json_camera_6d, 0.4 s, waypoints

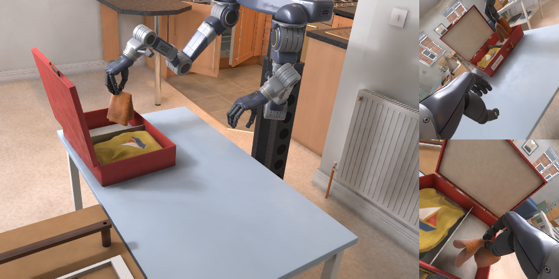R -355 -185 1517, -12 89 44, -81 17 -56, 1, tips 8 35 124, 21 48 125, 7 54 128, -13 48 122, -28 49 109. L 111 -58 1432, -21 87 45, 97 12 23, 46, tips 15 -16 125, 21 -77 126, 4 -77 125, -12 -77 121, -27 -79 109. Base. Camera 776, 6 -88 -48
{"right": {"position": [-0.355, -0.185, 1.517], "rotation": [0.570, 0.424, -0.704, -0.813, 0.165, -0.559], "gripper": 0.001, "thumb": [0.008, 0.035, 0.124], "index": [0.021, 0.048, 0.125], "middle": [0.007, 0.054, 0.128], "ring": [-0.013, 0.048, 0.122], "little": [-0.028, 0.049, 0.109]}, "left": {"position": [0.111, -0.058, 1.432], "rotation": [-0.151, -0.479, 0.864, 0.965, 0.117, 0.234], "gripper": 0.046, "thumb": [0.015, -0.016, 0.125], "index": [0.021, -0.077, 0.126], "middle": [0.004, -0.077, 0.125], "ring": [-0.012, -0.077, 0.121], "little": [-0.027, -0.079, 0.109]}, "base": [0.000, 0.000, 0.000]}

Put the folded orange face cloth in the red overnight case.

{"right": {"position": [-0.355, -0.168, 1.528], "rotation": [0.570, 0.430, -0.700, -0.816, 0.195, -0.544], "gripper": 0.000, "thumb": [0.019, 0.072, 0.107], "index": [0.019, 0.028, 0.115], "middle": [0.005, 0.038, 0.119], "ring": [-0.012, 0.047, 0.121], "little": [-0.028, 0.049, 0.109]}, "left": {"position": [0.111, -0.058, 1.432], "rotation": [-0.151, -0.479, 0.865, 0.965, 0.117, 0.234], "gripper": 0.046, "thumb": [0.015, -0.016, 0.125], "index": [0.021, -0.077, 0.126], "middle": [0.004, -0.076, 0.125], "ring": [-0.012, -0.077, 0.121], "little": [-0.027, -0.079, 0.109]}, "base": [0.000, 0.000, 0.000]}
